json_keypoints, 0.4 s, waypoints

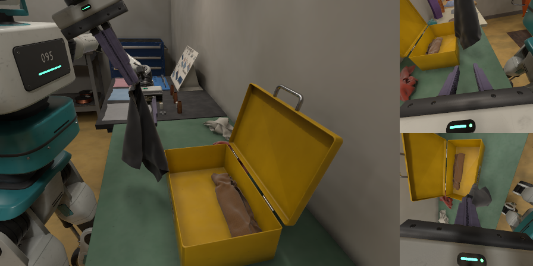R 373 -78 376, 41 10 -91, -89 -19 -42, 2. L 345 182 141, 19 -84 -50, -98 -22 0, 40. Base. Camera 521 -600 511, 2 89 -46, 100 -1 3
{"right": {"points": [324.0, -89.8, 485.1, 383.0, -76.2, 380.9, 363.4, -80.4, 371.6]}, "left": {"points": [322.5, 283.7, 201.0, 316.1, 175.7, 141.0, 374.7, 188.9, 141.0]}, "base": [0.0, 0.0, 0.000]}

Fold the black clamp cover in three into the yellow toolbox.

{"right": {"points": [324.1, -86.4, 485.0, 381.3, -75.6, 379.6, 362.7, -76.7, 371.3]}, "left": {"points": [322.5, 283.6, 201.0, 316.1, 175.6, 141.0, 374.7, 188.9, 141.0]}}
